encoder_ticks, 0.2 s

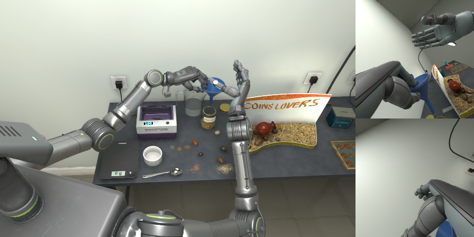R joints 28 36 109 18 -22 112, 756 -327 429, 60 76 26, 72 -65 23, 112, tips 18 -9 148, 25 121 149, 5 121 149, -15 121 144, -34 120 124. L joints 66 -10 52 51 -46 -39, 834 -241 269, 31 -59 -74, -42 61 -67, 0, tips 18 -45 148, 28 -60 150, 8 -62 148, -12 -51 67, -26 -50 61. Torso joints 681. Camera -82 -354 998, 68 17 -71, 26 -97 1
2364,2463,3291,2253,1796,3318,112,18,-9,148,25,121,149,5,121,149,-15,121,144,-34,120,124,2804,1930,2641,2632,1520,1605,0,18,-45,148,28,-60,150,8,-62,148,-12,-51,67,-26,-50,61,681

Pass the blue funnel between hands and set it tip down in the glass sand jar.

2364,2463,3292,2253,1795,3317,113,18,-10,148,25,121,149,5,121,149,-15,121,145,-34,120,124,2805,1921,2635,2607,1525,1580,0,20,-60,142,26,-52,147,6,-56,146,-12,-51,67,-25,-49,61,681
